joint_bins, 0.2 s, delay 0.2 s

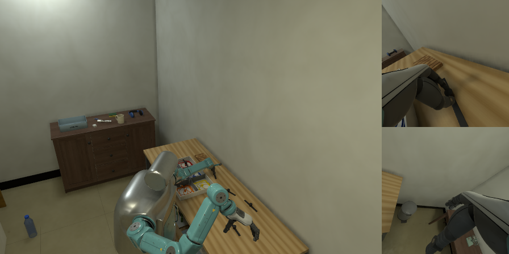R joints 120 35 -53 76 71 -115 34, 505 -257 538, 0 0 -100, 100 0 0, 96, tips 15 -12 123, 21 106 124, 4 106 125. L joints -1 46 41 68 9 -66 79, 279 806 20, 32 13 -94, 36 -93 0, 9, tips 15 -30 125, 15 -65 125, 6 -43 74. Torso joints 346. Base. Camera 453 -1039 1406, -18 87 -46, 97 22 3

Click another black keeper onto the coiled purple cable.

128 128 128 128 128 128 128 255 128 128 128 128 128 128 128 128 128 128 128 128 128 128 128 128 0 129 117 125 130 138 124 128 128 126 128 128 128 128
